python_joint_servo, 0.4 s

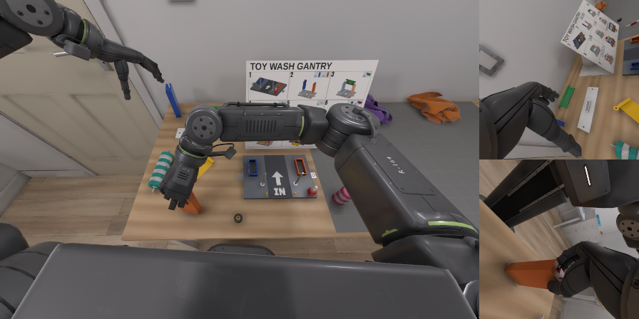R joints 79 4 -85 106 111 -65 -85, 263 162 127, 6 42 -91, -99 14 0, 20, tips 13 22 105, 20 54 106, 5 54 105, -8 34 55, -18 33 50. L joints 129 70 -113 107 105 -62 2, 501 278 267, 0 0 -100, -82 57 0, 81, tips 13 10 103, 18 -89 104, 3 -90 105, -11 -90 102, -24 -88 86. Torso joints 636. Base. Head 3 56. Camera 124 6 513, 55 3 -83, 6 -100 0
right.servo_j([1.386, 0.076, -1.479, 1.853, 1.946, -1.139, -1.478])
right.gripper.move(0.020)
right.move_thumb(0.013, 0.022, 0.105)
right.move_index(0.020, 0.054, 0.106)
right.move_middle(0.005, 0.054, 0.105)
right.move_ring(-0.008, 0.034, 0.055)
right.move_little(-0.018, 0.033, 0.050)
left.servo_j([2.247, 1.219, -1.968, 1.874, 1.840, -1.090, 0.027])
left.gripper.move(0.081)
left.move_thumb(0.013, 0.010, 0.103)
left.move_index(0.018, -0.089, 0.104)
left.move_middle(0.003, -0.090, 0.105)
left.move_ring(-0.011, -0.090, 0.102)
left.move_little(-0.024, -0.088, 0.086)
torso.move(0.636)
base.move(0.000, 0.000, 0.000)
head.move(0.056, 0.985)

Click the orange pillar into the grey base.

right.gripper.move(0.003)
right.move_thumb(0.014, 0.039, 0.099)
right.move_index(0.019, 0.045, 0.103)
right.move_middle(0.005, 0.048, 0.103)
right.move_ring(-0.008, 0.034, 0.052)
right.move_little(-0.018, 0.033, 0.048)
